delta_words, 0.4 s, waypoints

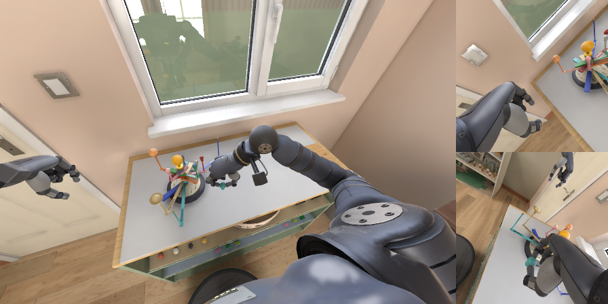R -18 446 274, -1 100 0, -100 -1 0, 8, tips 18 31 107, 18 62 108, 7 45 63, -10 43 55, -22 41 51. L -423 354 216, 0 100 2, 11 2 -99, 20, tips 15 -22 125, 15 -72 126, 6 -43 74, -10 -40 66, -21 -39 60. Base. Head -26 46. Camera 625, 0 72 70, 100 0 0

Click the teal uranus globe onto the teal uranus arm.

R left 87 up 13 near 47 ccw 10 close 8t499506497i501491496m500500500r500500500l500500500 L right 0 tipaway 0 open 1t500501500i500500500m500500500r500500500l500500500 B500500500 E499500
